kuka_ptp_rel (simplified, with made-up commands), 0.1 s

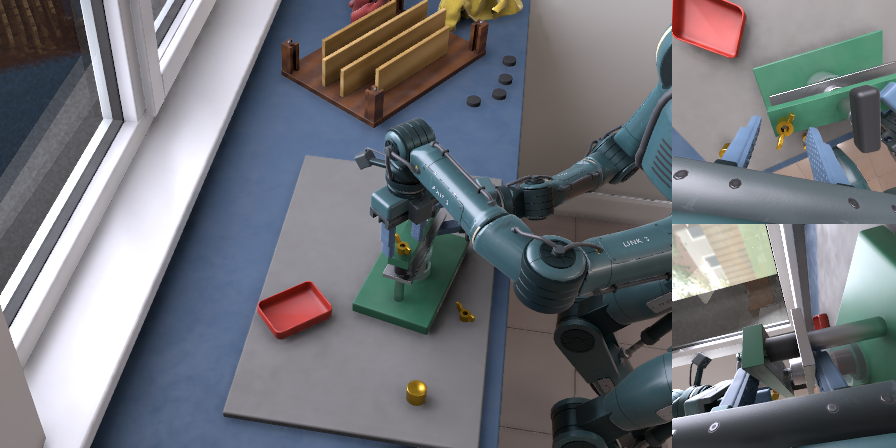R joints 17 9 -53 106 -44 -38 -30, 504 67 124, 91 41 -1, -1 0 -100, 52. L joints 93 36 -86 83 92 -96 6, 530 190 179, 0 0 -100, -66 -75 0, 52. Torso joints 327. Base. Camera 429 1337 1305, 13 -71 -69, -98 -19 1

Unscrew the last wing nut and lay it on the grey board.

R: GRIP(11.9)
L: PTP_REL {A1 -0.23, A2 -0.09, A3 -0.07, A4 0.01, A5 -0.15, A6 0.23, A7 0.09}
